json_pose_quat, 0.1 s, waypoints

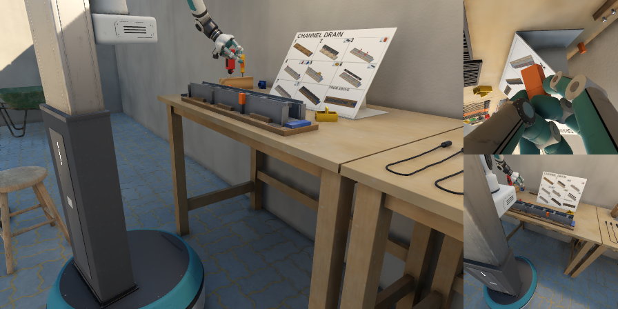R 693 46 1030, 34 -66 -67, 49 -48 72, 18, tips 0 29 98, 14 -2 148, 6 -9 116, -6 -10 115, -18 -4 150. Base. Camera -384 -1039 1100, 64 69 -34, 73 -68 -1
{"arm": {"position": [0.693, 0.046, 1.030], "rotation": [0.402, 0.860, 0.310, 0.052], "gripper": 0.018, "thumb": [0.000, 0.029, 0.098], "index": [0.014, -0.002, 0.148], "middle": [0.006, -0.009, 0.116], "ring": [-0.006, -0.010, 0.115], "little": [-0.018, -0.004, 0.150]}, "base": [0.000, 0.000, 0.000]}

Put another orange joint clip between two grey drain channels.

{"arm": {"position": [0.731, 0.021, 0.962], "rotation": [0.401, 0.860, 0.312, 0.050], "thumb": [0.000, 0.028, 0.100], "index": [0.006, -0.002, 0.145], "middle": [-0.003, -0.011, 0.108], "ring": [0.003, -0.011, 0.107], "little": [-0.011, -0.002, 0.148]}, "base": [0.000, -0.001, 0.000]}
